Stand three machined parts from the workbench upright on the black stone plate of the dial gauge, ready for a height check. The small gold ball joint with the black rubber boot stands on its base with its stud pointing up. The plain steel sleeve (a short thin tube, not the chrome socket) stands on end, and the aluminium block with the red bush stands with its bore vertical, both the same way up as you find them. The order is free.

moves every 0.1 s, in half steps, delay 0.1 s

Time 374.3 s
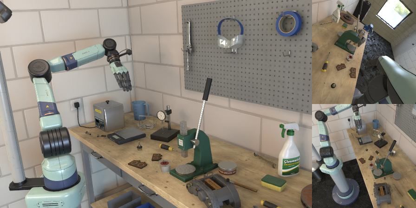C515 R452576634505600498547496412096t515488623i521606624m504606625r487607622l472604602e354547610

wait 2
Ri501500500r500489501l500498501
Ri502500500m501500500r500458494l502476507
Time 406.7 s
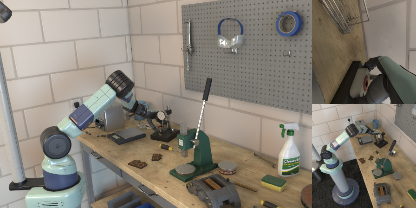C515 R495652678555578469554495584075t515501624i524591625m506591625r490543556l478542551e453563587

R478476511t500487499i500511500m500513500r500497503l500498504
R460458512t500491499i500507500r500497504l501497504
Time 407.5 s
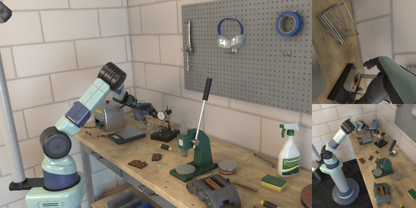C515 R480636678555578469554495584096t514489623i524604625m506605625r490540565l479539558e445553584

R460456474
R477472483
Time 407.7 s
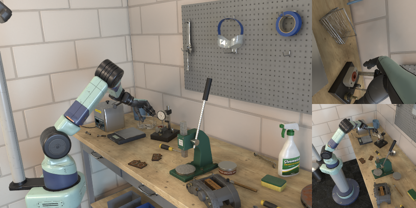C515 R477631675555578469554495584096t514489623i524604625m506605625r490540566l478539559e443549581

hold
R495494497
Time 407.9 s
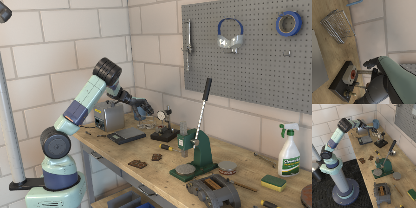C515 R475629674555578469554495584096t514489623i524604625m506605625r490540566l478539559e441547579

hold
hold
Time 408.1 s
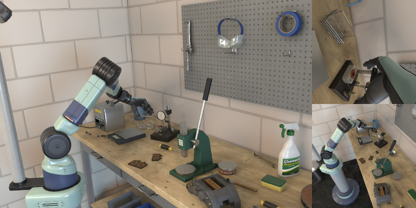C515 R474629674555578469554495584096t514489623i524604625m506605625r490540566l478539559e441547579

hold
hold
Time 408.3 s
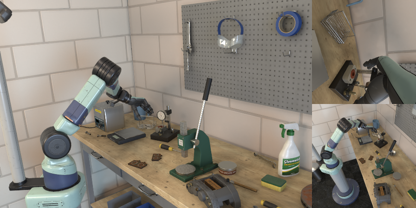C515 R474629674555578469554495584096t514489623i524604625m506605625r490540566l478539559e441546579

hold
hold
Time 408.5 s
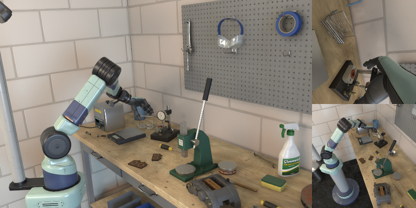C515 R474629674555578469554495584096t514489623i524604625m506605625r490540566l478539559e441546579

hold
hold
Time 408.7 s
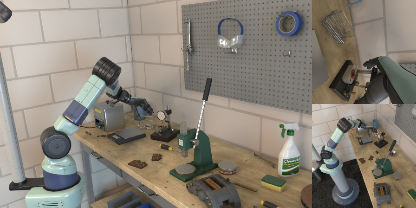C515 R474629674555578469554495584096t514489623i524604625m506605625r490540566l478539559e441546579

hold
hold
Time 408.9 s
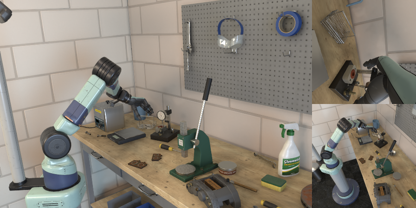C515 R474629674555578469554495584096t514489623i524604625m506605625r490540566l478539559e441546579

done
